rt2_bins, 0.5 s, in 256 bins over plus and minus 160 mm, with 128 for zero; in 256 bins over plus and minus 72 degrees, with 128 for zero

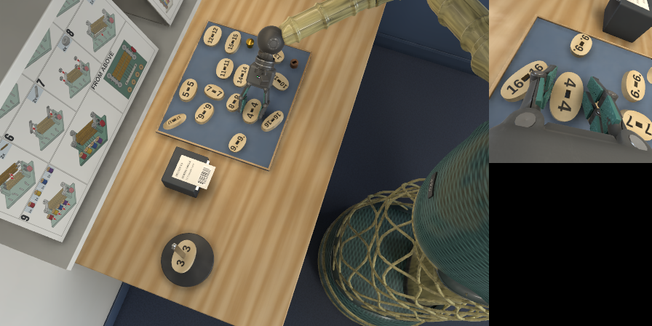R 700 -220 39, 3 71 -71, 100 -4 1, 56. Base. Camera 527 401 1369, 10 -31 -95, -95 -30 0

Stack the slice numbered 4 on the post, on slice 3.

0 128 134 154 128 128 128 147 128 128 128
